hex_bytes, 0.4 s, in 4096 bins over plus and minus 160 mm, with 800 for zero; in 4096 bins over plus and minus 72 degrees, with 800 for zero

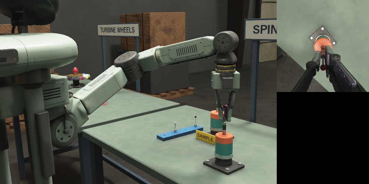R 279 316 1048, 0 100 0, 100 0 -6, 10. Base. Camera 502, -1 21 98, 100 3 0

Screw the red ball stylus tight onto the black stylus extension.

8068098017FF803D39FFF800800800
